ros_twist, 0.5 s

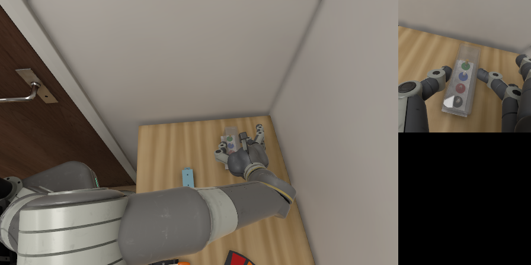R 614 15 80, 19 77 -60, 98 -19 7, 40, tips 0 -33 176, 30 95 176, 0 30 178, -30 95 176. Camera 354 -250 763, 22 45 -87, 90 -44 0

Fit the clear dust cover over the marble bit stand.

twist: {linear: {x: -0.001, y: -0.002, z: 0.001}, angular: {x: 0.03, y: -0.01, z: 0.00}}
gripper: {position: 0.025}
thumb: {thumb_x: 0.000, thumb_y: 0.000, thumb_z: 0.000}
index: {index_x: 0.000, index_y: 0.000, index_z: 0.000}
middle: {middle_x: 0.000, middle_y: 0.000, middle_z: 0.000}
ring: {ring_x: 0.000, ring_y: 0.000, ring_z: 0.000}
